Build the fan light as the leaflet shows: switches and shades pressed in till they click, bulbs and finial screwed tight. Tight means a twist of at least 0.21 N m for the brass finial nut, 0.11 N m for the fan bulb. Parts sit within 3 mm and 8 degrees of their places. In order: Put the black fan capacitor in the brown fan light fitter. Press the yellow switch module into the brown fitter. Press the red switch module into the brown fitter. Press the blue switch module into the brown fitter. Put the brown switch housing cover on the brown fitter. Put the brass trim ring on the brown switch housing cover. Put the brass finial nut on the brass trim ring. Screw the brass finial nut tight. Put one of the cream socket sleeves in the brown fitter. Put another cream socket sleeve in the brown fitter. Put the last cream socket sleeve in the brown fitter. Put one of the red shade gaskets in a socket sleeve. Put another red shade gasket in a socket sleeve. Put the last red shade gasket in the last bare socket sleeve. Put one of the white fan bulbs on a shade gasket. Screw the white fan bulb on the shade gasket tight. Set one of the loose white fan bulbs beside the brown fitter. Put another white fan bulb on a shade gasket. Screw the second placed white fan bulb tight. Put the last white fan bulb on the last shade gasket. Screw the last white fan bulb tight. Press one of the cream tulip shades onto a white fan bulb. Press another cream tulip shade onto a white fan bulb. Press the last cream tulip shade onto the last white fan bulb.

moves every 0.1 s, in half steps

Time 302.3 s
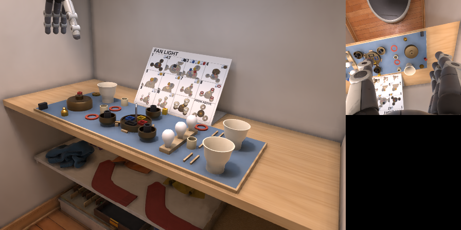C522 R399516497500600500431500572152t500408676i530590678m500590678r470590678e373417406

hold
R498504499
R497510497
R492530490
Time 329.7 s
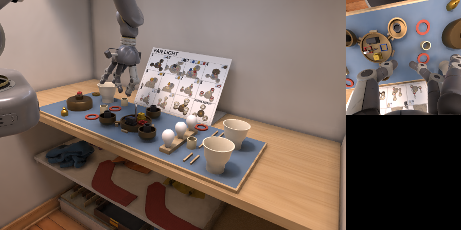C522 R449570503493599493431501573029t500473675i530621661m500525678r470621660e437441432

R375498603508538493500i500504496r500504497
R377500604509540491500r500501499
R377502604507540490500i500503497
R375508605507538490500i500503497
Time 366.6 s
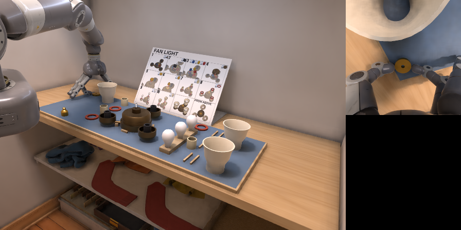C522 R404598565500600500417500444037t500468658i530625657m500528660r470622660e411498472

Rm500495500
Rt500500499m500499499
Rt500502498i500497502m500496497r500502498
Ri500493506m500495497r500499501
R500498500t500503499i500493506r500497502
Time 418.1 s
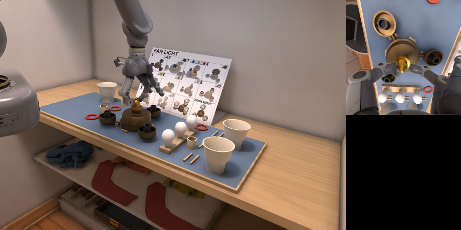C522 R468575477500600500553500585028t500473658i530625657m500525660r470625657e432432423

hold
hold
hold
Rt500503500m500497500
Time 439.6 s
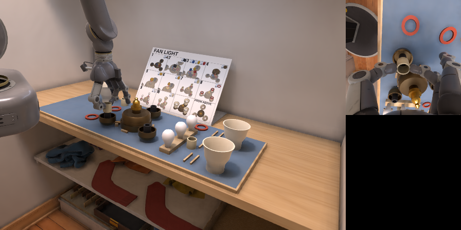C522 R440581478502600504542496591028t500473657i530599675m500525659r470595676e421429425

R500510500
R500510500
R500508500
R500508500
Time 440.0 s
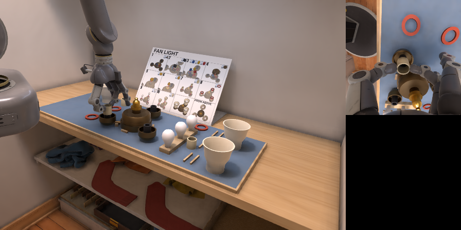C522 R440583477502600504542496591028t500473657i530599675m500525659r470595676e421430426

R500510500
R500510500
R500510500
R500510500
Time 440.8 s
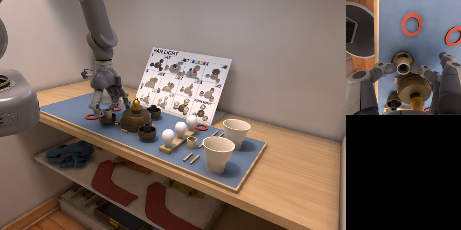C522 R440588478502600504542496591028t500473657i530599675m500525659r470595676e423432430

R500510500
R500508500
R500506500
hold
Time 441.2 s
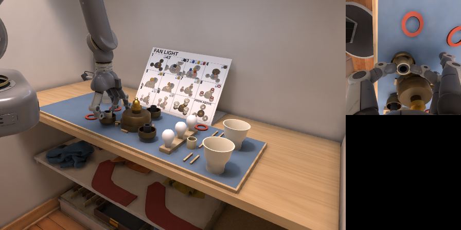C522 R440590478502600504542496591028t500473657i530599675m500525659r470595676e423434431

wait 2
Rt500502500i500499500m500496499
R500496500t500499500i500501500m500499500
R500490500t500498500i500501500m500501500
R500484500t500497500m500503500
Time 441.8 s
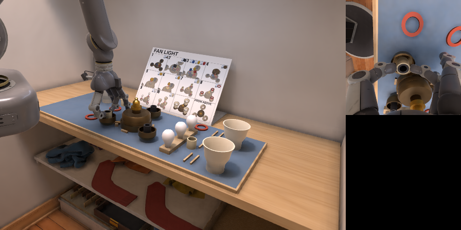C522 R440589478502600504542496591030t500472658i530600675m500525660r470595676e423433430

R500466504501506498500t500496500i500499500m500504500
R503448512500516500500
R504446530499540502500i500509494m500503500r500511495
R506458553499566502500t500498500i500516490r500520489
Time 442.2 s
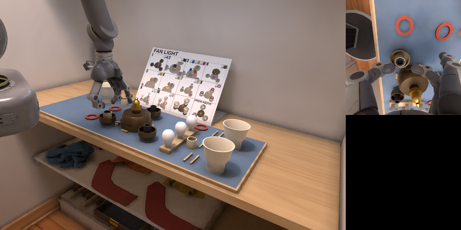C522 R440579481503600504556495583037t500469658i530600674m500529660r470597675e419429426

R510476575497588501500i500516490r500520488
R512492585497602501500i500515489r500516489
R512500589499610502500i500512491r500511491
R512500589501610503500r500508494
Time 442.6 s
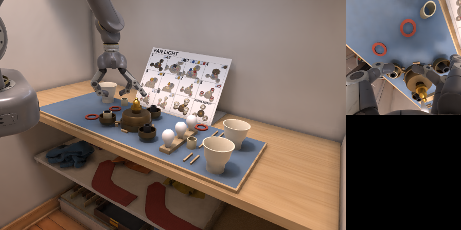C522 R442576499502600500598498521040t500467658i530620661m500530660r470620661e411435437

R512500589502610501500i500504496
R513500587502610501500i500501499
R513500587502610501500i500501499r500501499
R512500585503608499500
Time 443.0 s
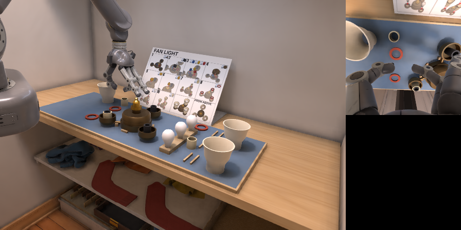C522 R445576519500600498579499439040t500467658i530622660m500530660r470624657e405448451

R510504575503594499500i500504496
R507510561504574500500i500503497
R507526538504548500500i500503497
R505540518503524499500i500504496
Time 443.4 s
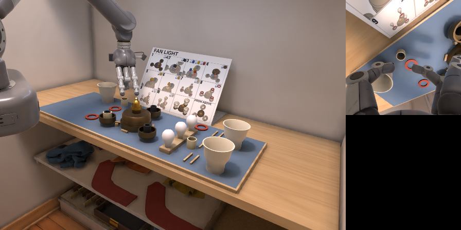C522 R446579532500600499532500405040t500467658i530622659m500530660r470625657e401460460

R502548505
R500546500
R500532500
R500516500
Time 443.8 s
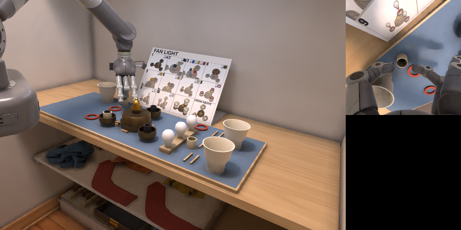C522 R447588533500600500529500404040t500467658i530622659m500530660r470625657e402466463

hold
hold
hold
R499510502
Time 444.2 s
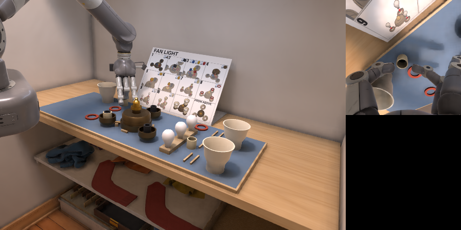C522 R447589533500600500529500404040t500467658i530622659m500530660r470625657e402466463

R499522502
R499524502
R501518503
R502512501
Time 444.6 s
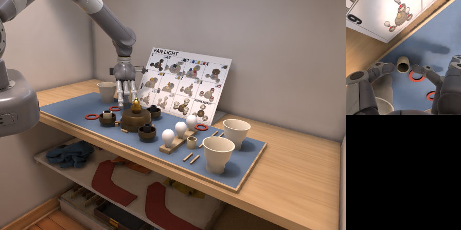C522 R446594534500600500529500404040t500467658i530622659m500530660r470625657e403469464

R501508498
hold
hold
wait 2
Rt500509500i500503498m500492500
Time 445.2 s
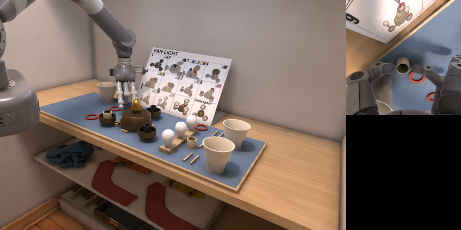C522 R446595534500600500529500404040t500467658i530622659m500530660r470625657e403470464

Rt500512500m500488500
Rt500512500m500488500
Rt500497500m500499499
Rt500498498i500498502m500496496r500498502
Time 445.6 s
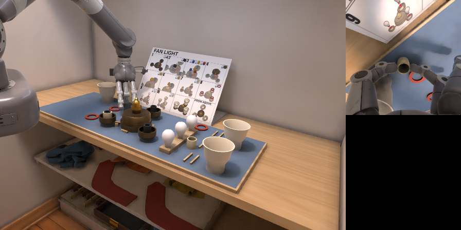C522 R446594534500600500529500404028t500474659i530624657m500525662r470625657e403470464

Rt500500497i500493506m500493495r500493506
Rt500504497m500493496
Ri500492506m500494498r500492506
R501496498t500505498i500492506m500493498r500492506
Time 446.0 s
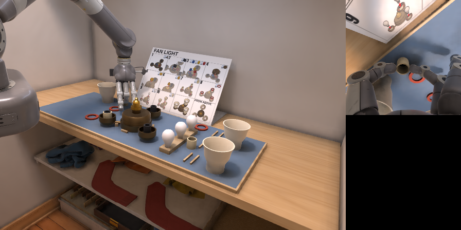C522 R446595534500600500529500404028t500472657i530617663m500523659r470618663e403470464

R503490499t500505499i500492506r500492506
R511472490500496500500i500492505r500492505
R527448475498490499500i500492505r500492505
R550430453498480499500i500492505r500492505
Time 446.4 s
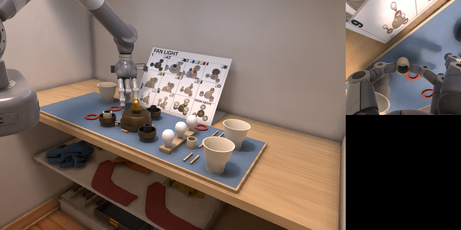C522 R449588531501600500532500405028t500472657i530607670m500523659r470608670e404465462

R575428427497468501500i500492505r500492505
R594444411496460500500i500493504r500492504
R602472404496458498500
R595496409496460498500
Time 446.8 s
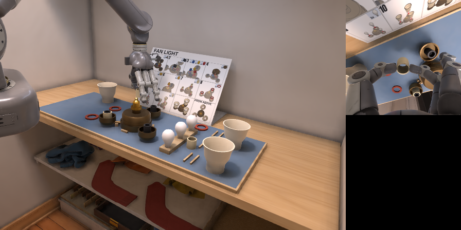C522 R469577513502600499558498418028t500472657i530599675m500523660r470598675e414451452

R581510420496466498500i500498501r500496501
R559516444496476498500
R532512469498486499500
R513506486498494499500
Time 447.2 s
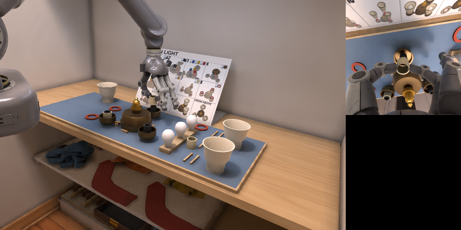C522 R482579500503600498573496432028t500472657i530598676m500523660r470594676e423450448

hold
hold
hold
hold
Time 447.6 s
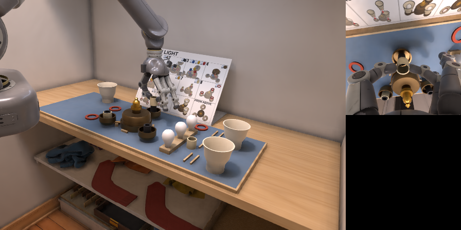C522 R483579499503600497573496432028t500472657i530598676m500523660r470594676e424450448

hold
R500500500502500501500
R499504502505500504500
R498506504505500504500
R499508502
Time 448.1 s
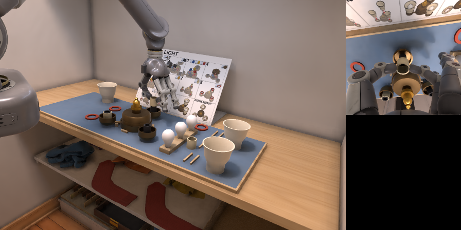C522 R483580500501600499574499432028t500472657i530598676m500523660r470594676e425450447

R500510500
R500510500
R501508498
R501508498
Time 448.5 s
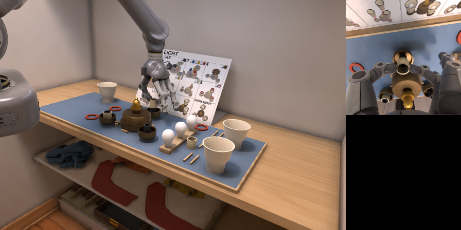C522 R483582500501600499573499432028t500472657i530598676m500523660r470594676e426451448

R500510500
R500510500
R500510500
R500510500
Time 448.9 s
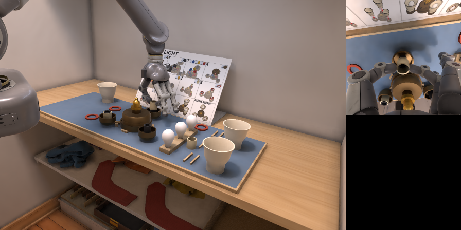C522 R483585500501600499573499432028t500472657i530598676m500523660r470594676e426452449

R500510500
R500508500
R498508499
R500510500
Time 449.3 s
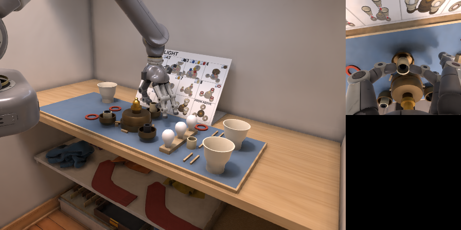C522 R483587500501600499573499432028t500472657i530598676m500523660r470594676e427453449

R500510500
R500510500
R500510500
R500510500
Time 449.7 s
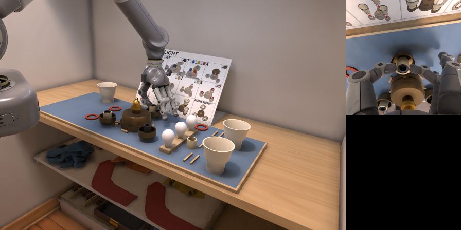C522 R483589500501600499573499432028t500472657i530598676m500523660r470594676e427455450

R500506500
hold
hold
Rt500502499m500496499
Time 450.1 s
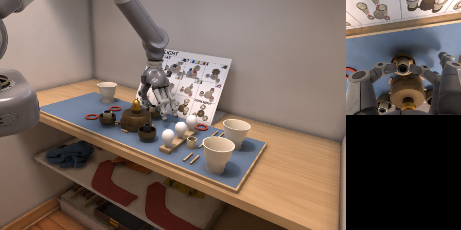C522 R483590500501600499573499432028t500472657i530598676m500523660r470594676e427455451

R500496500t500500499m500499500
R500490500t500498500m500501500
R501484498t500497500m500503500
R504466491499504502500t500496500m500504499
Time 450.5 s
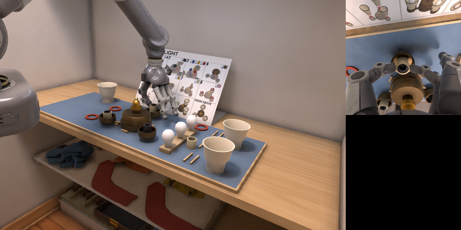C522 R483587500501600499573499432032t500470657i530597676m500526660r470594676e427454450

R511450481497512501500t500496500i500508496m500505499r500509496
R528450453496528500500i500516491m500504500r500519490
R546460424490544502500t500499501i500520487r500518490
R564478395487562505500i500515489r500516489
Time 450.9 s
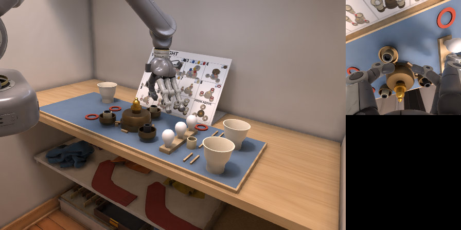C522 R491577487499600495552496415040t500467658i530614666m500530660r470611667e426448446

R577492375486576507500i500510492r500513491
R582500366485580509500i500509492r500510493
R582502366487580509500i500508493r500506495
R578504373489576510500
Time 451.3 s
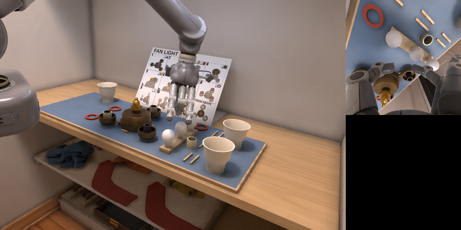C522 R506577461489599489501489401040t500467658i530621661m500530660r470623659e437451443

R571506383492568512500i500505496r500502498
R554518411496552509500
R534532441496534505500i500501498
R517538473497516503500
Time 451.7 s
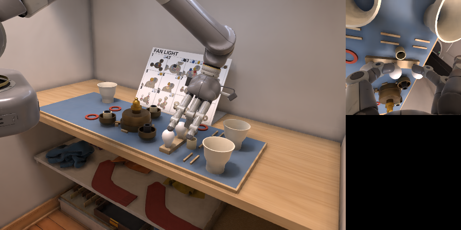C522 R519582440477597491460483410040t500467658i530624657m500530660r470625657e451459439

R506540492
R501530498500500500500
R498516499i500500501
hold
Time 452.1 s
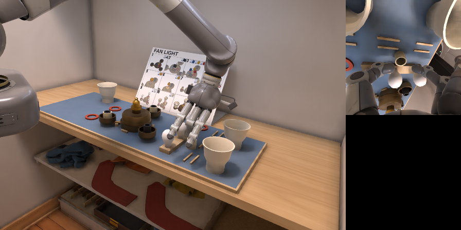C522 R519587440477597491460482410040t500467658i530625656m500530660r470625657e455464440

Ri500500501
hold
hold
R501514503i500501499
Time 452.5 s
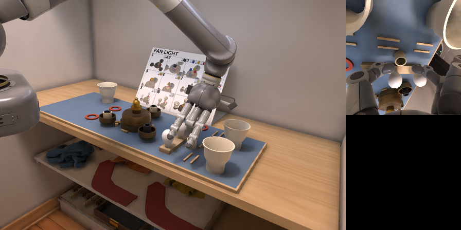C522 R519587440477597492460483410040t500467658i530623658m500530660r470625657e454463440

R503528503
R504530502
R500524500i500502498
R500516500
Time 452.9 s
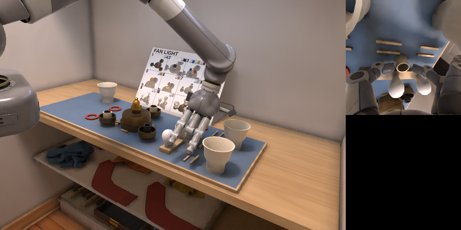C522 R519594440477597491460482410040t500467658i530623659m500530660r470625657e456467441

R500510500
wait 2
R500500500
hold
Rt500505499i500502498m500496500
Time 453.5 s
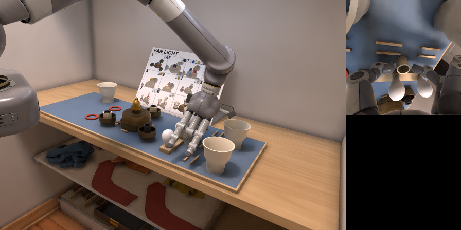C522 R519595440477597491460482410039t500467658i530623659m500530660r470625657e457468441

Rt500513499m500488500
Rt500512500
Rt500506500m500493500
Rt500498498i500502498m500497497r500499501
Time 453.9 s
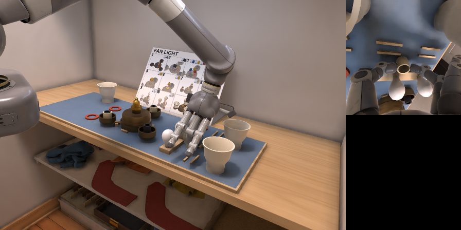C522 R519594440477597492460483410029t500474659i530622660m500526662r470625657e457468441

Rt500499497i500499501m500493495r500494505
R500500500t500501497i500495504m500491495r500493506
R500494500t500503498i500492506m500493497r500492506
R500482500t500505498i500491507m500493498r500492506
